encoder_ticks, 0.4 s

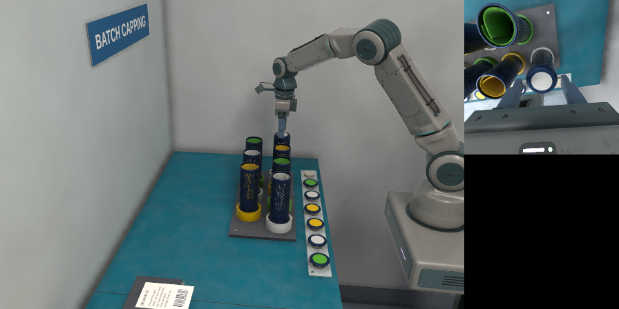R joints 14 33 -29 89 17 63 -44, 512 -305 207, -1 1 -100, -6 -100 -1, 66. Torso joints 488. Base. Camera 500 1059 756, 12 -89 -43, -99 -14 0
2211,2419,1723,3063,2243,2766,1553,66,488,0,0,2048

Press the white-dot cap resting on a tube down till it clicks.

2211,2413,1721,3059,2239,2776,1555,24,488,0,0,2048
